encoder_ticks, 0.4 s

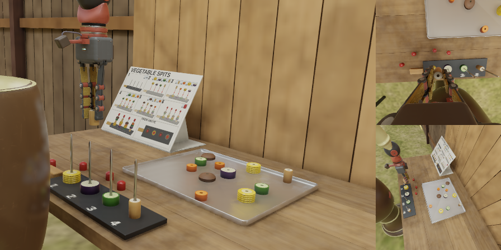R joints -11 -4 44 119 -2 20 14, 376 62 198, 1 -1 -100, -1 -100 1, 23. Torso joints 372. Base. Camera -137 -728 372, 72 66 -21, 69 -73 5
1927,2004,2553,3401,2023,2278,2202,23,372,0,0,2048

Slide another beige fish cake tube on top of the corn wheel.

1847,1969,2563,3450,2044,2258,2261,13,372,0,0,2048
